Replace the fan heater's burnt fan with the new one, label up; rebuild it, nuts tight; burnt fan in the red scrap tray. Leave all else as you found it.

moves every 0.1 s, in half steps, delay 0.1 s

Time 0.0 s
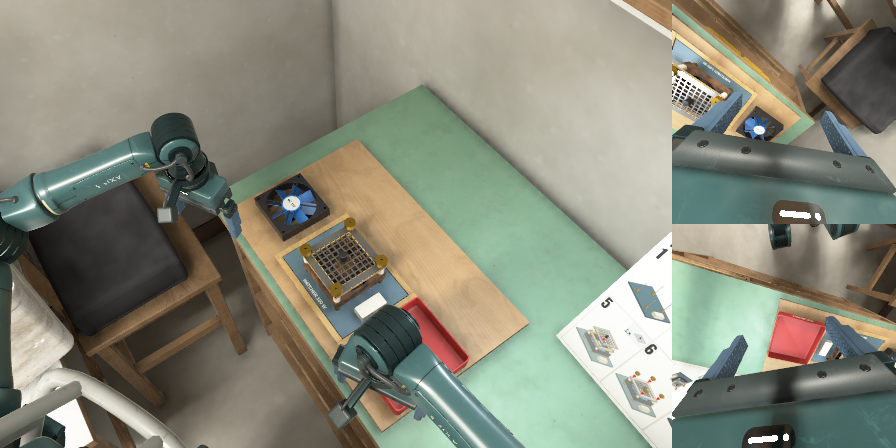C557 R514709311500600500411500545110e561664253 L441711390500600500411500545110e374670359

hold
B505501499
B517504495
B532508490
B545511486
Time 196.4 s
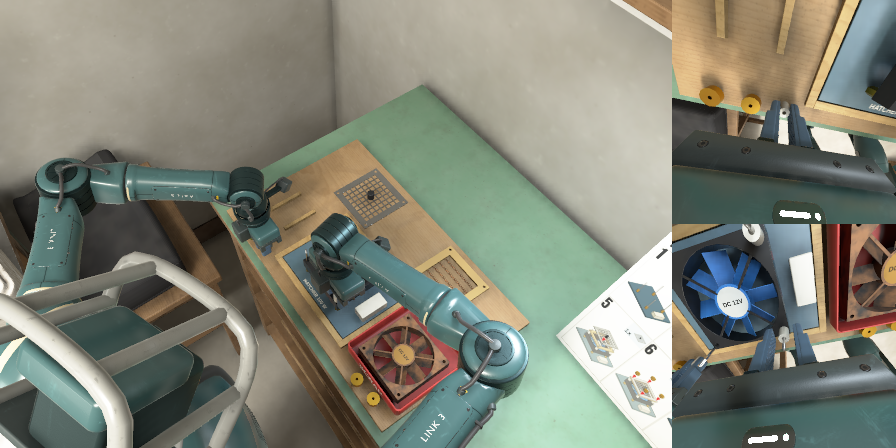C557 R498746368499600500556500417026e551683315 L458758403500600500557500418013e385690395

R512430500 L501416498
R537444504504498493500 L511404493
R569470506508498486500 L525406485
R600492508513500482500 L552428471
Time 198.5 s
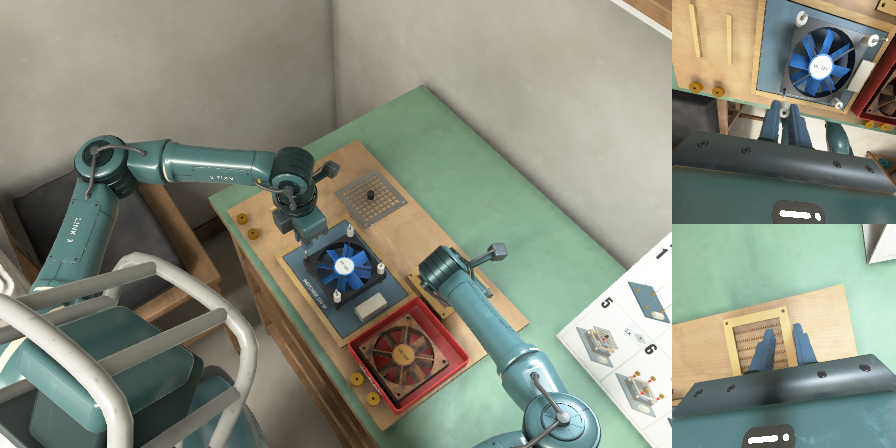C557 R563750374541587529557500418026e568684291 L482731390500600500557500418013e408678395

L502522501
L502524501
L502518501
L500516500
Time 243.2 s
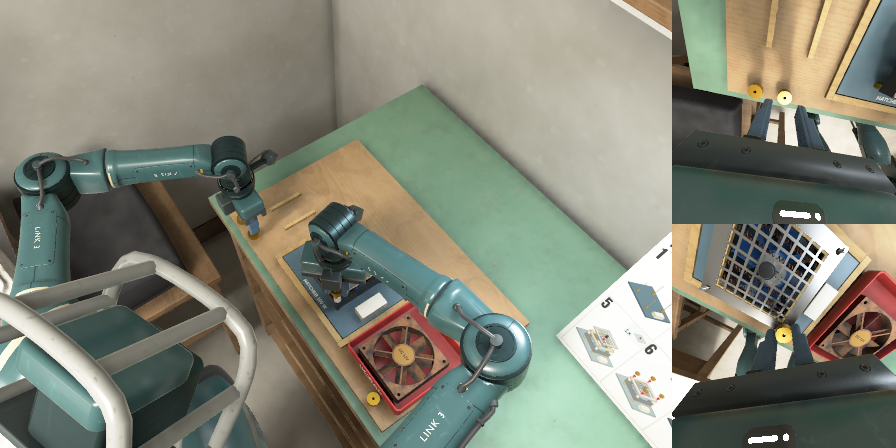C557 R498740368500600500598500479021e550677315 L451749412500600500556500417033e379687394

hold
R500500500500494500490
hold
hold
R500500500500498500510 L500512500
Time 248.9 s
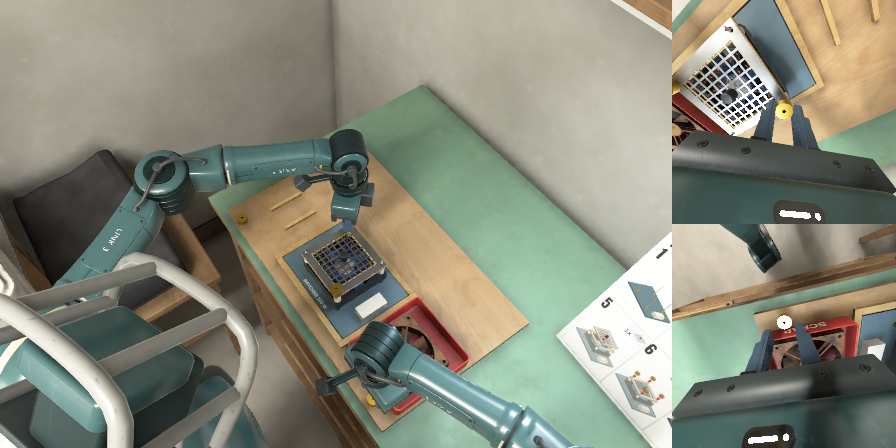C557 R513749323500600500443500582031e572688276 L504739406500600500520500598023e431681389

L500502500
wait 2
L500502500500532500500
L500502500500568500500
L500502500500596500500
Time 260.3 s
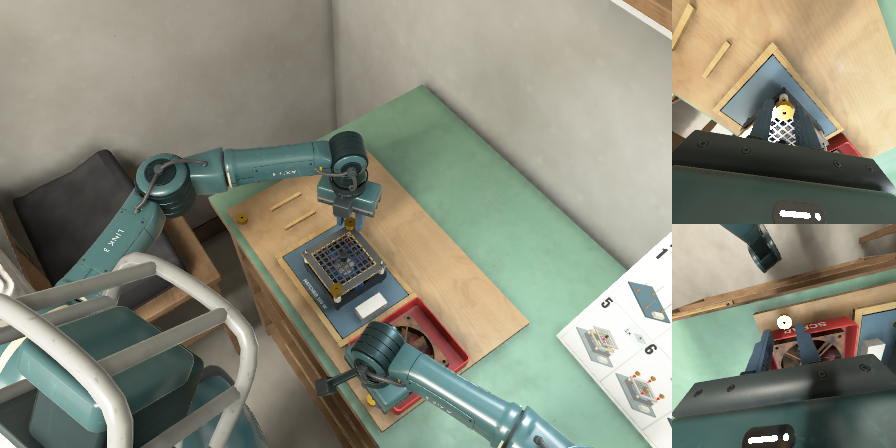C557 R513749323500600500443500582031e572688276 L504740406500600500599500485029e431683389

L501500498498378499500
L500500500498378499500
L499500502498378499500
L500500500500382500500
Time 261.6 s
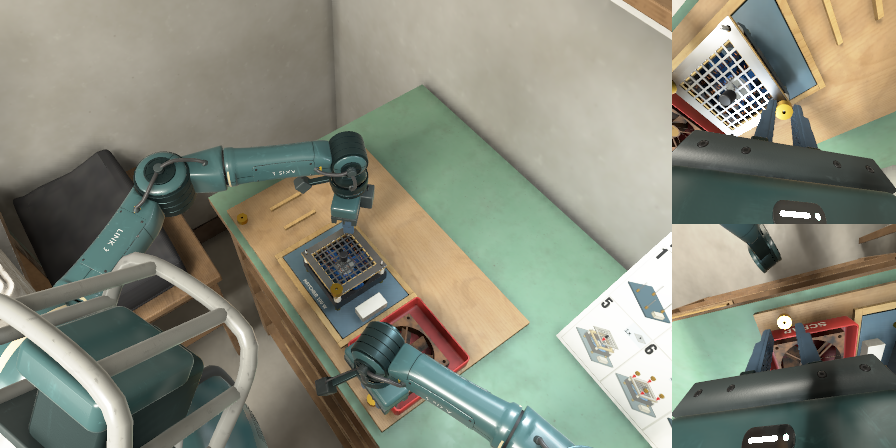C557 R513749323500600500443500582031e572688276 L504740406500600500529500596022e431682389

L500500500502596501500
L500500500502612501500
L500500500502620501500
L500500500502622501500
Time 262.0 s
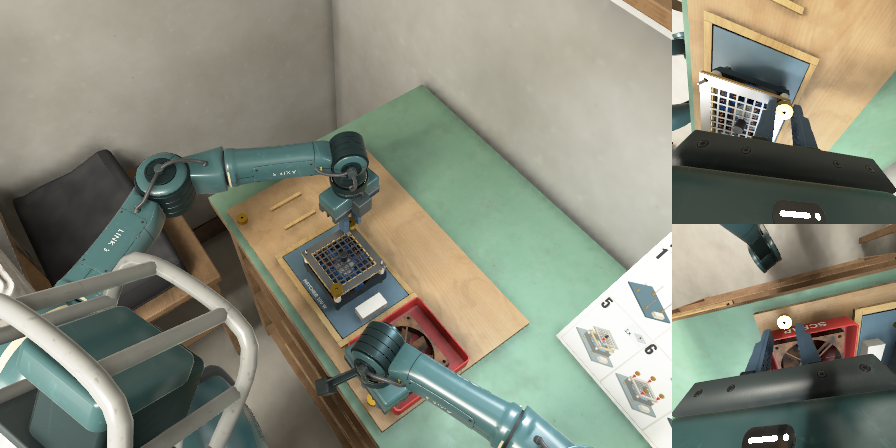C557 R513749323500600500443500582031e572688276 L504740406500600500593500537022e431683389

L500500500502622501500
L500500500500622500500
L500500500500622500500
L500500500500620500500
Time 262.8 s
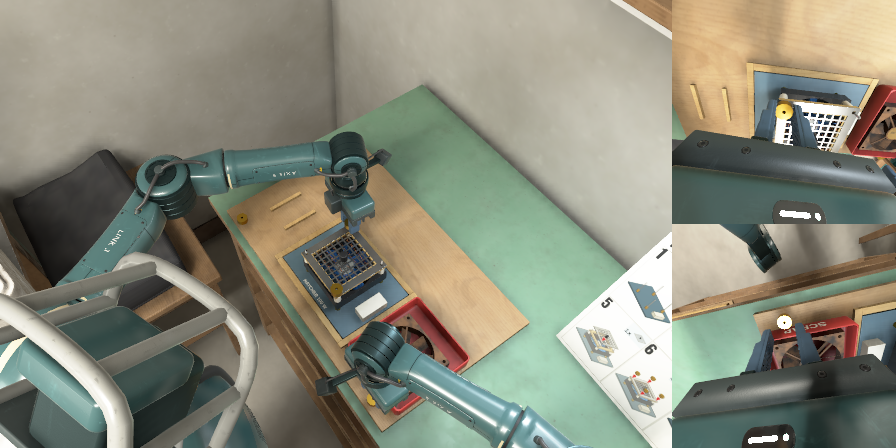C557 R513749323500600500443500582031e572688276 L504740406500600500515500401022e431684389

L500500500502622501500
L500500500502620501500
L500500500502620501500
L500500500502622501500
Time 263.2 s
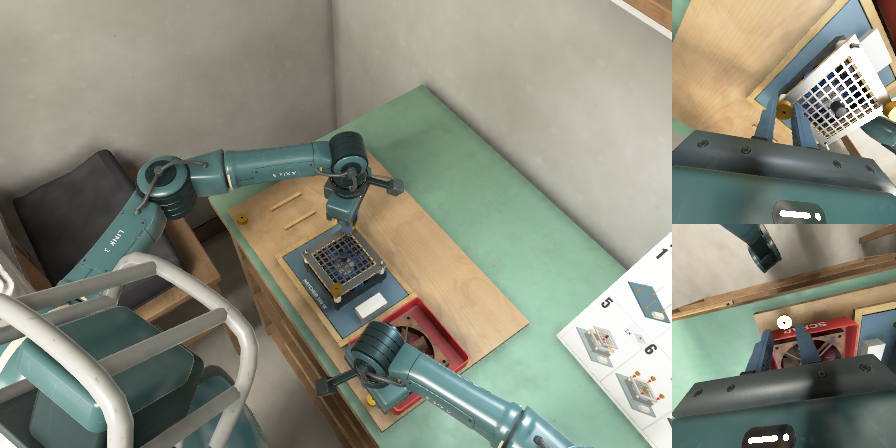C557 R513749323500600500443500582031e572688276 L504740406500600500441500419022e431685389

L500500500502622501500
L500500500502622501500
L500500500500622500500
L500500500500622500500
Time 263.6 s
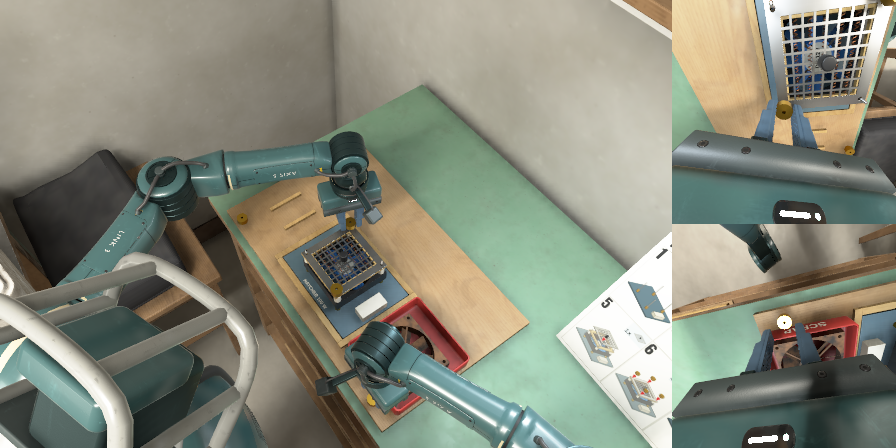C557 R513749323500600500443500582031e572688276 L504740406500600500400500496022e431685389

L500500500502622501500
L500500500502618501500
L500500500500604500500
L500500500500584500510
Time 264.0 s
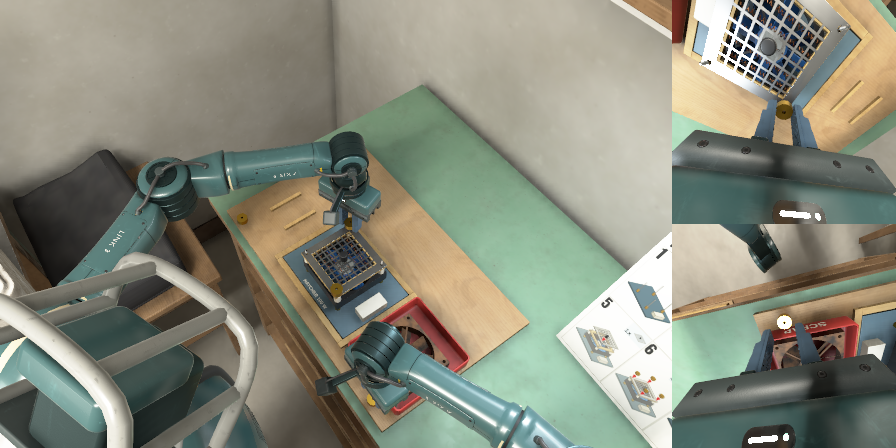C557 R513749323500600500443500582031e572688276 L504740406500600500436500577022e431685389

L500500500500550500507
L500500500500518500500
hold
L500500500500494500500
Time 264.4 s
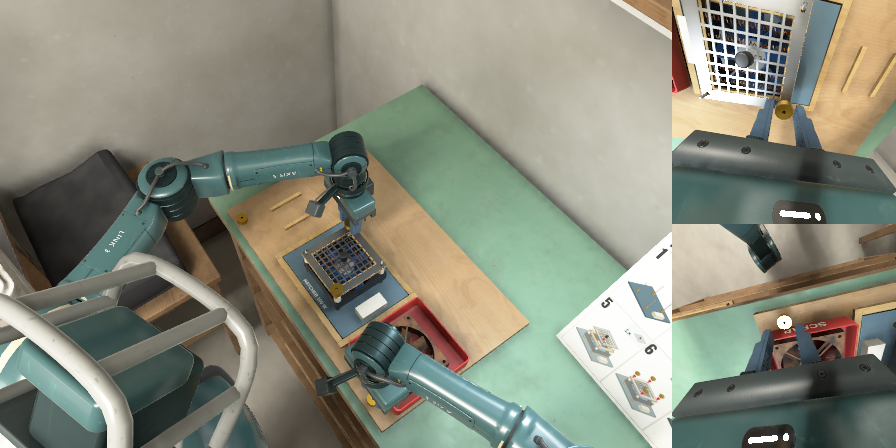C557 R513749323500600500443500582031e572688276 L504740406500600500448500585029e431686389

L500500500500466500500
L500500500500434500500
L500500500500406500500
L500498500500388500500
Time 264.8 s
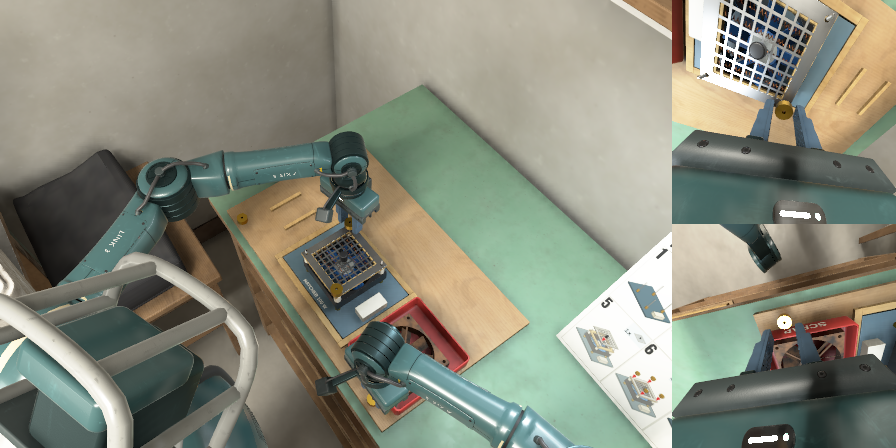C557 R513749323500600500443500582031e572688276 L504740406500600500417500556029e431685389

L500498500500380500500e498488499
L500500500498378499500
L500500500498378499500
L500502500498378499500
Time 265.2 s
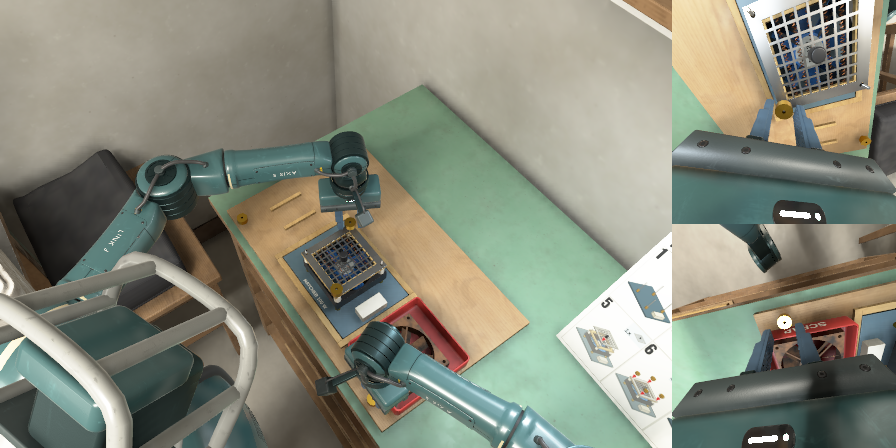C557 R513749323500600500443500582031e572688276 L504740406500600500408500460029e431684389

L500500500500378500500
L500500500500380500500
L500500500498380499500
L500500500498378499500
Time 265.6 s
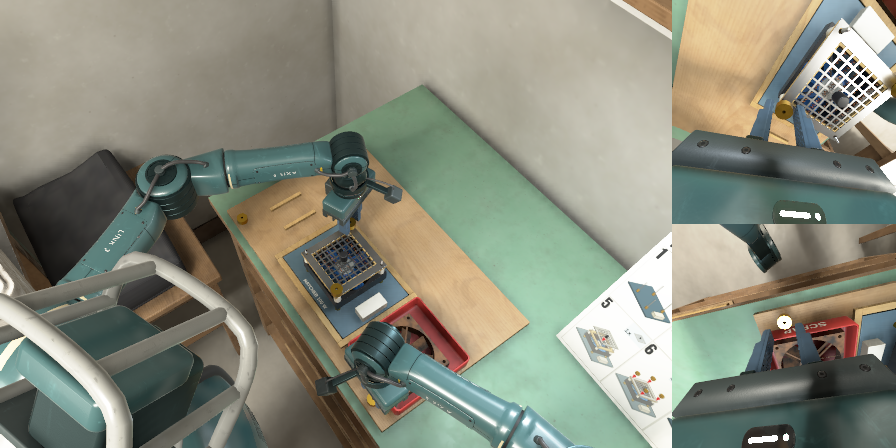C557 R513749322500600500443500582031e572688276 L504740406500600500474500403029e431684389

L500500500500378500500
L500500500500378500500
L500500500500380500500
L500500500500380500500
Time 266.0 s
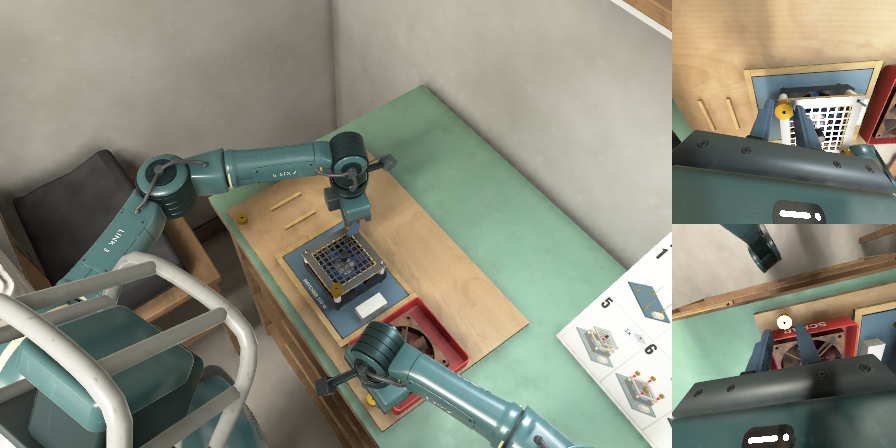C557 R513749323500600500443500582031e572688276 L504740406500600500550500413029e431683389

L500500500500378500500
L500500500498378499500
L500500500498380499500
L500500500500378500500
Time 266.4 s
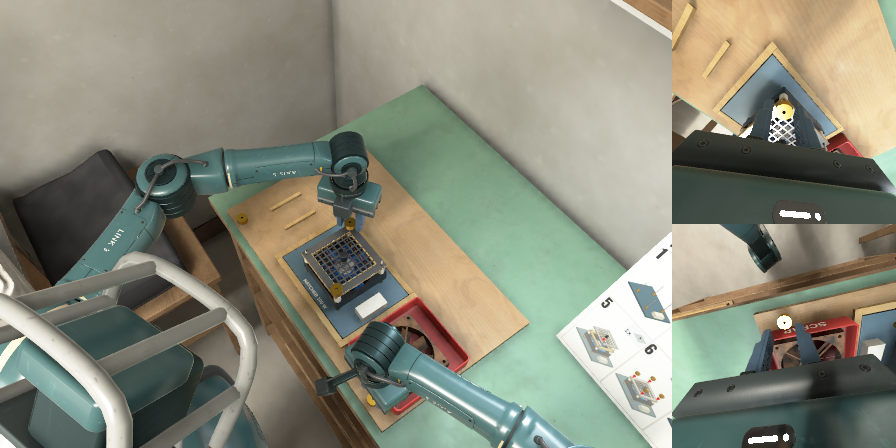C557 R513749323500600500443500582031e572688276 L504740406500600500599500485029e431683389

L500500500500378500500
L500498500500380500500
L500500500498378499500
L500500500498380499500
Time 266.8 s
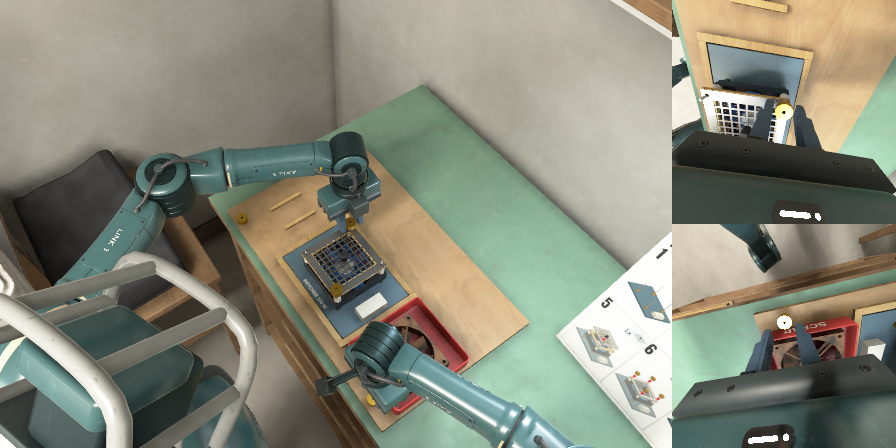C557 R513749323500600500443500582031e572688276 L504740406500600500573500568029e431682389

L500500500498396499500
L500500500500416500489
L500500500500450500500
hold
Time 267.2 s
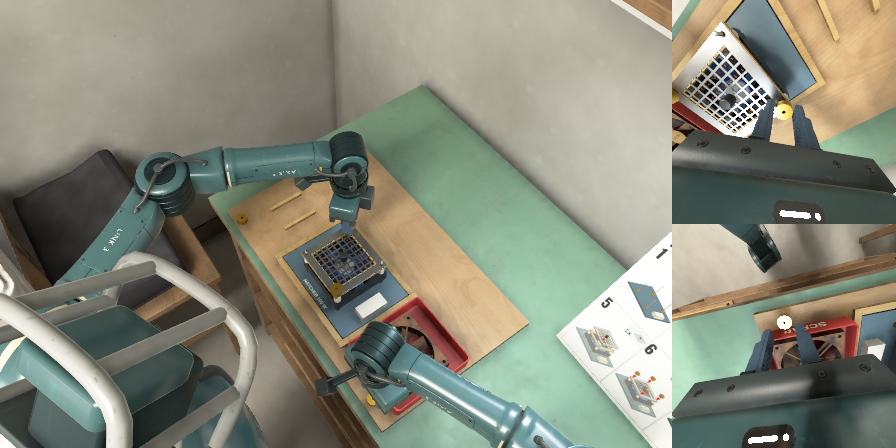C557 R513749323500600500443500582031e572688276 L504740406500600500520500598022e431682389

L500500500
hold
hold
L500500500500534500500
L500500500500570500500
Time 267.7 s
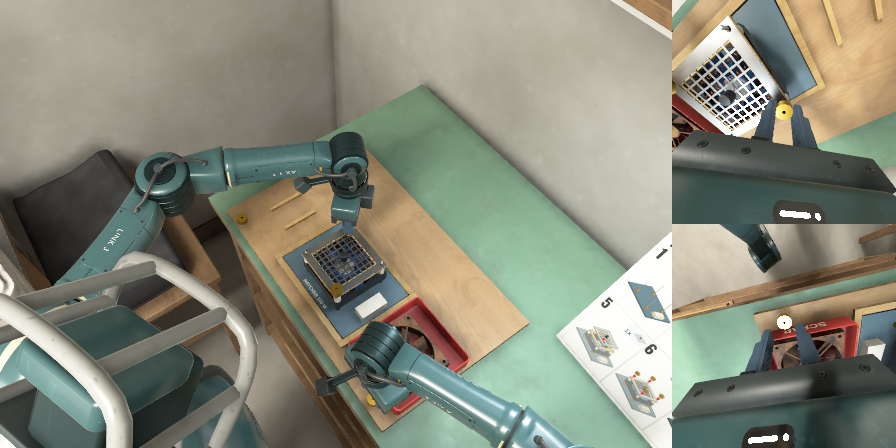C557 R513749323500600500443500582031e572688276 L504740406500600500529500596022e431682389

L500500500500596500500
L500500500502612501500
L500500500502620501500
L500500500502622501500
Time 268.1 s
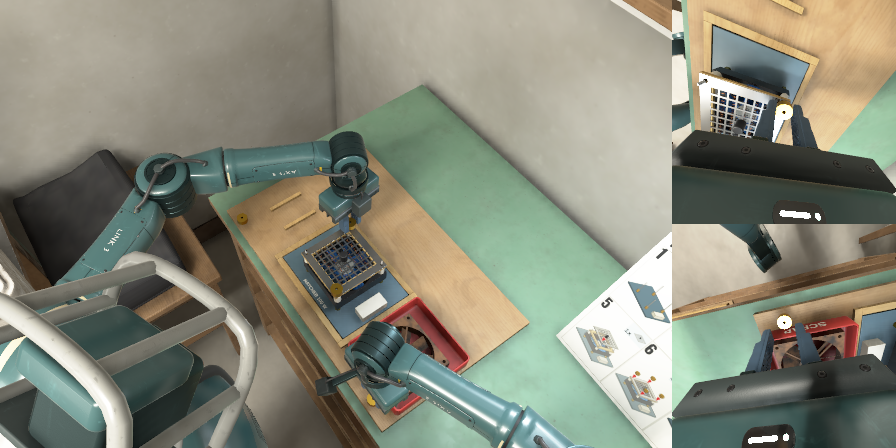C557 R513749323500600500443500582031e572688276 L504740406500600500588500547022e431683389

L500500500502622501500
L500500500502622501500
L500500500502622501500
L500500500500620500500
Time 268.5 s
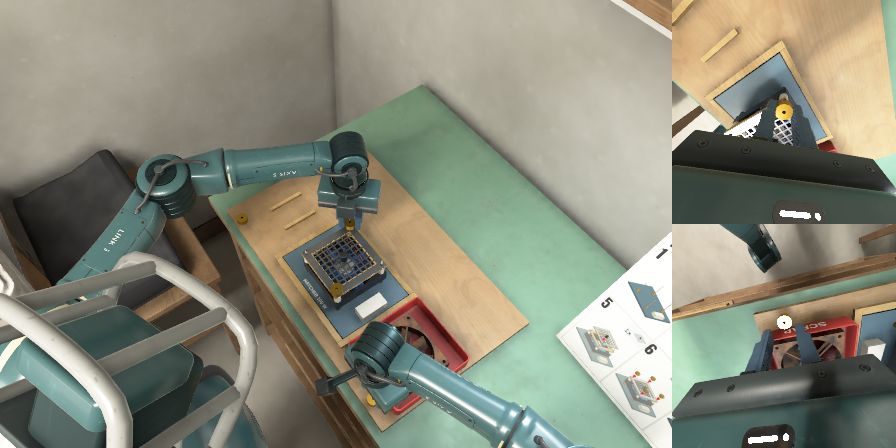C557 R513749323500600500443500582031e572688276 L504740406500600500587500450022e431684389

L500500500500620500500
L500500500502622501500
L500500500502622501500
L500500500502622501500
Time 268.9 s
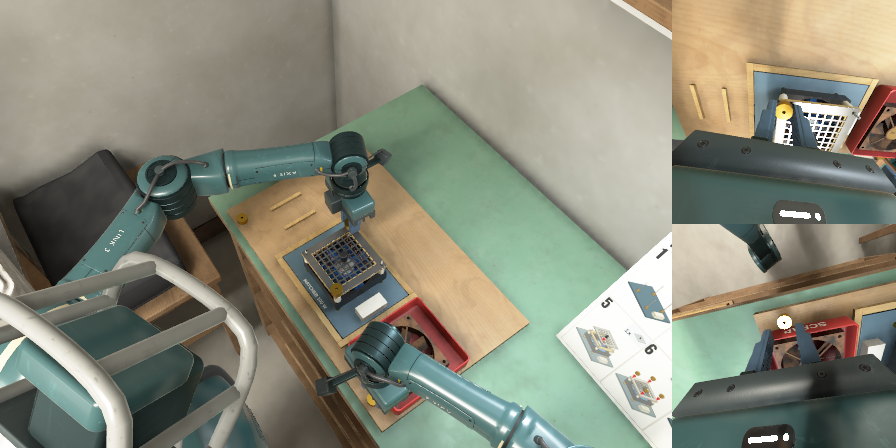C557 R513749323500600500443500582031e572688276 L504740406500600500526500404022e431684389

L500500500500622500500
L500500500500622500500
L500500500502622501500
L500500500502620501500
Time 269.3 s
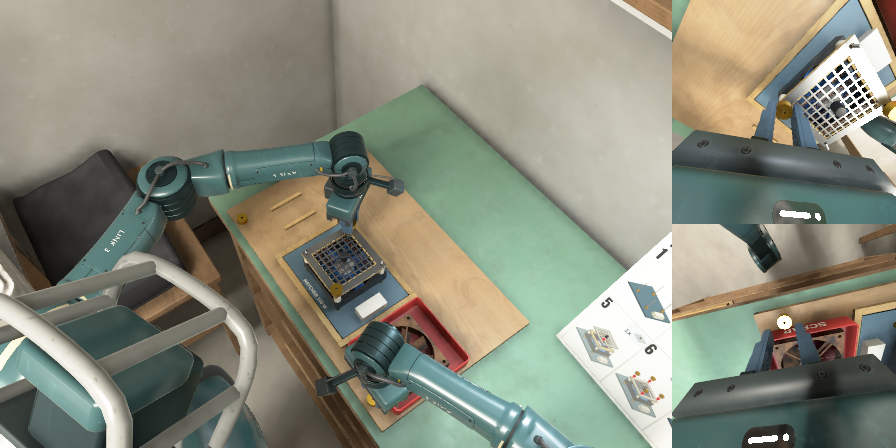C557 R513749323500600500443500582031e572688276 L504740406500600500432500427022e431685389

L500500500500620500500
L500500500500622500500
L500500500500622500500
L500500500501622498500
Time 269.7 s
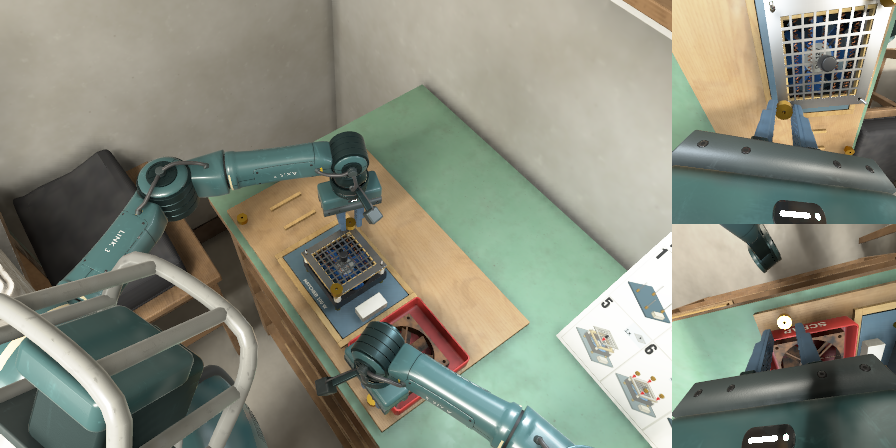C557 R513749323500600500443500582031e572688276 L504740406500600500400500496022e431685389

L500500500503622499500
L500500500502618501500
L500498500500604500500
L500498500500586500510
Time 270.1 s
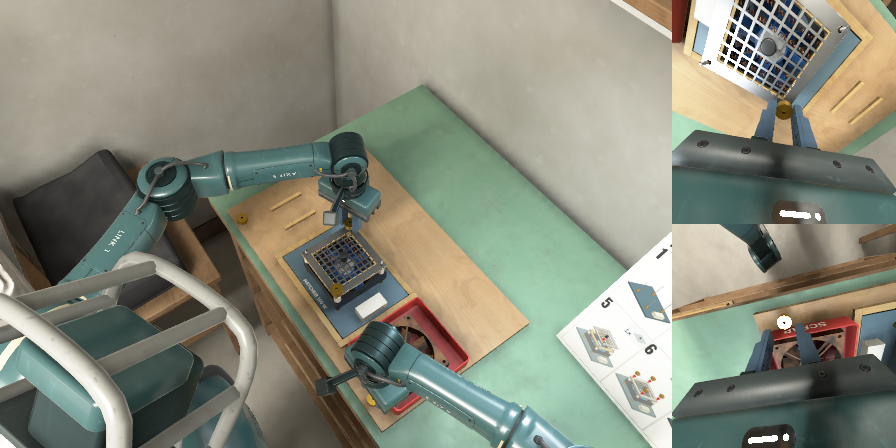C557 R513749323500600500443500582031e572688276 L504740406500600500431500572022e431685389

L500498500500550500507
L500500500500518500500
hold
L500500500500494500500
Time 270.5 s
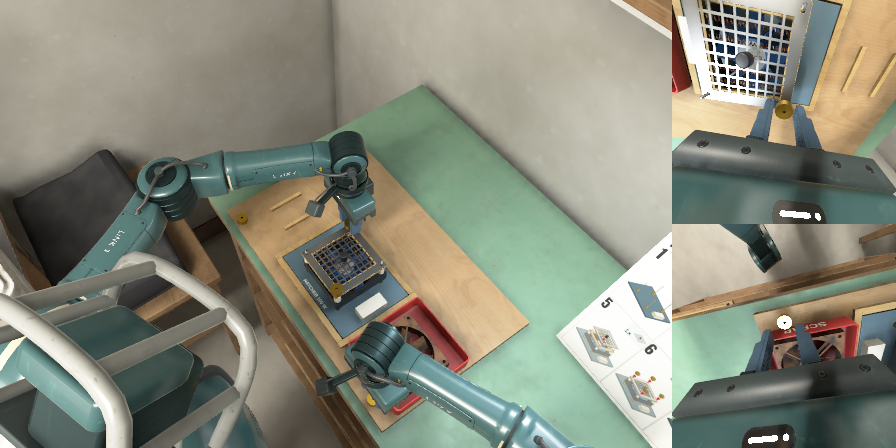C557 R513749323500600500443500582031e572688276 L504740406500600500449500586029e431685389

L500500500500466500500
L500500500500434500500
L500500500500406500500
L500500500500388500500
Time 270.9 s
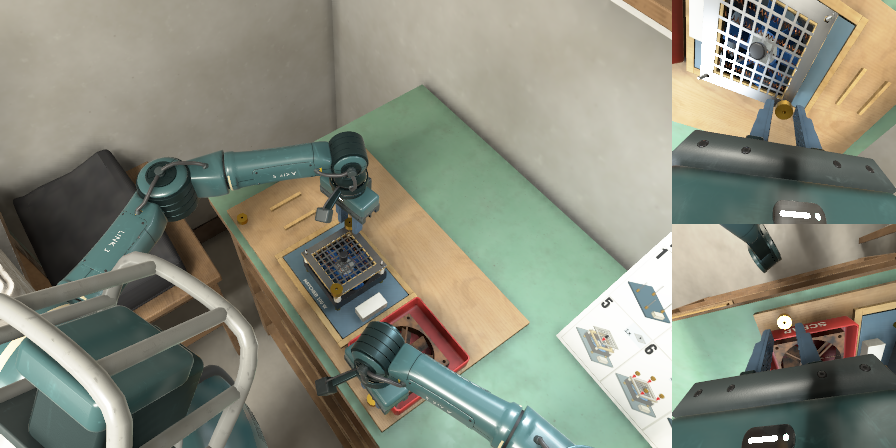C557 R513749323500600500443500582031e572688276 L504740406500600500417500556029e431685389

L500500500500380500500
L500500500498378499500e500492500
L500500500498378499500
L500500500498378499500
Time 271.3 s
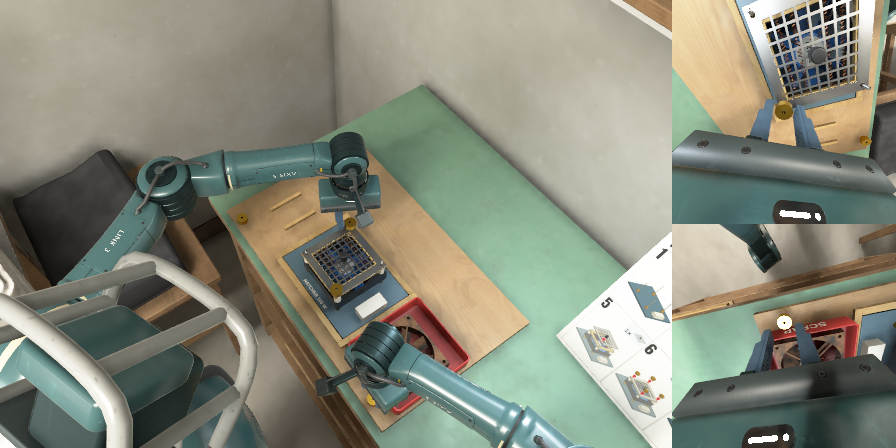C557 R513749322500600500443500582031e572688276 L504740406500600500404500470029e431684389

L500500500498378499500
L500500500500380500500
L500500500500380500500
L500500500498378499500
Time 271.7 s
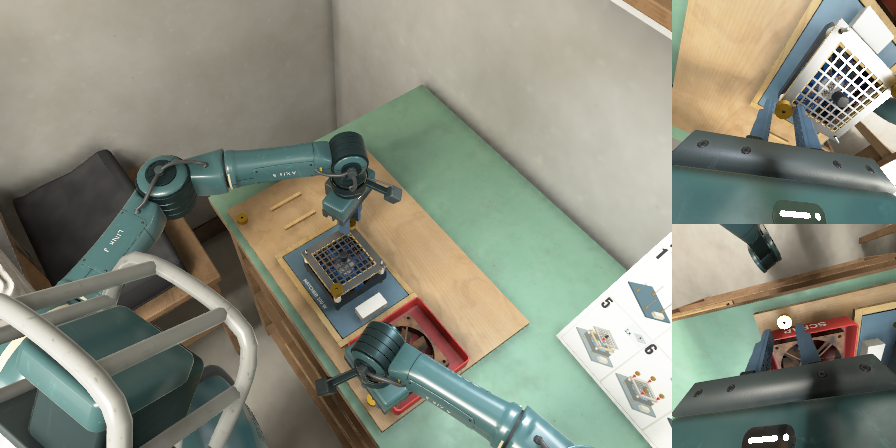C557 R513749323500600500443500582031e572688276 L504740406500600500463500407029e431684389

L500500500498378499500
L500500500500378500500
L500500500500378500500
L500500500500380500500
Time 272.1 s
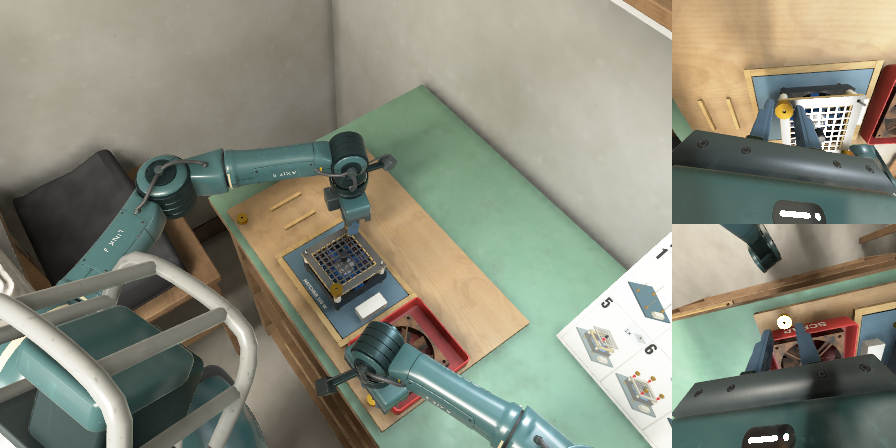C557 R513749323500600500443500582031e572688276 L504740406500600500559500420029e431684389

L500500500498378499500
L500500500498378499500
L500500500500378500500
L500500500500378500500
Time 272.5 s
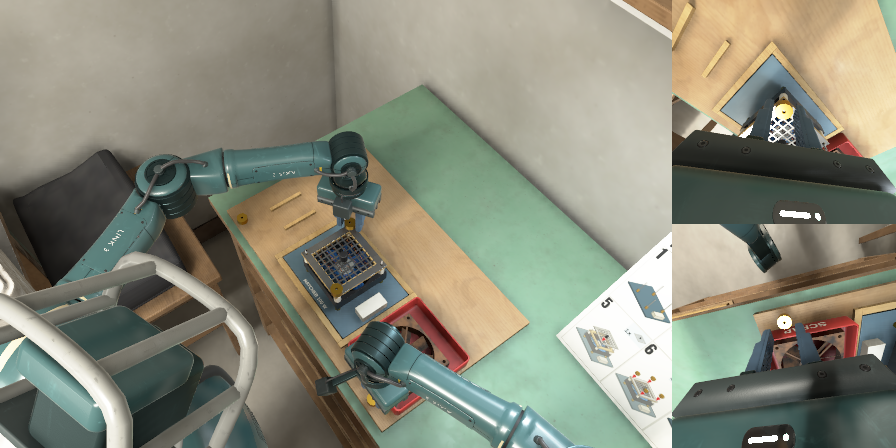C557 R513749323500600500443500582031e572688276 L504740406500600500599500486029e431683389

L500500500500380500500
L500500500498380499500
L500498500498378499500
L500500500498380499500e503488499
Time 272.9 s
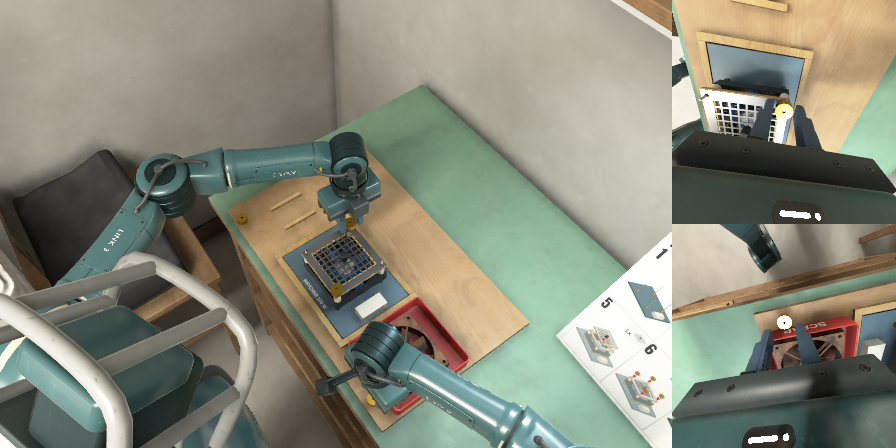C557 R513749323500600500443500582031e572688276 L504740406500600500565500576029e431683389

L500500500500396500500
L500500500500416500485
L500500500498450499500
hold
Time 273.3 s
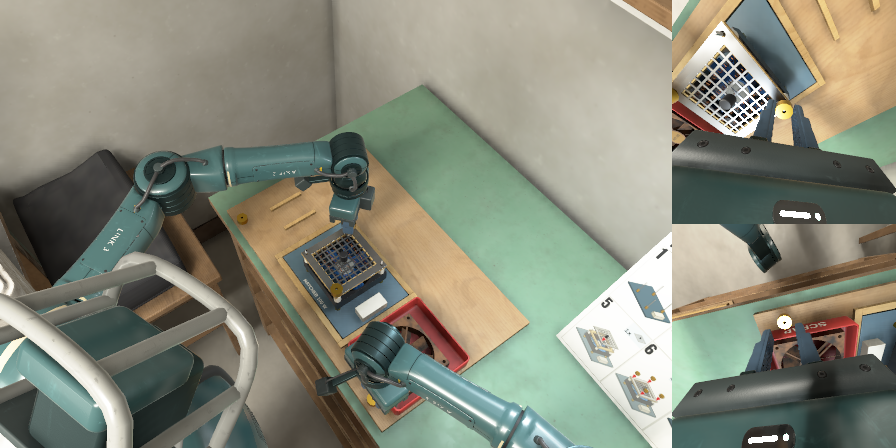C557 R513749323500600500443500582031e572688276 L504740406500600500521500598022e431681389

hold
hold
L500500500499500502491
hold
L500500500500500500500
